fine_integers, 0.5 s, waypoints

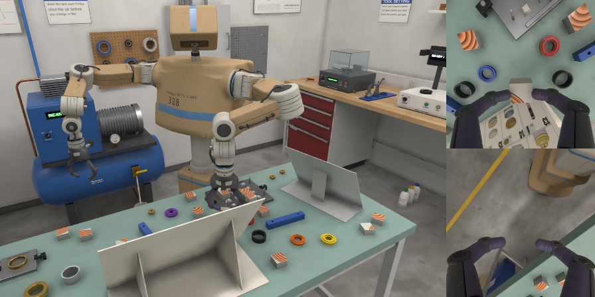R 456 -265 95, 0 0 -100, -22 98 0, 46, tips 0 -31 130, 0 31 131. L 356 343 96, 0 0 -100, -41 91 0, 31, tips 0 25 131, 0 -22 131. Base. Camera 1108 802 728, -78 -48 -41, -52 85 -1
45603,-26525,9530,3460,-31222,-38,4560,0,-3137,13037,0,3083,13066,35615,34272,9634,6600,-30693,-13,3108,0,2522,13066,0,-2246,13124,0,0,0

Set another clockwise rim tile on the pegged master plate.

45570,-26506,9544,3459,-31220,-36,4570,0,-3131,13037,0,3156,13144,35581,34300,9661,6602,-30695,-25,1609,0,1808,12729,0,-1038,12602,518,-615,351
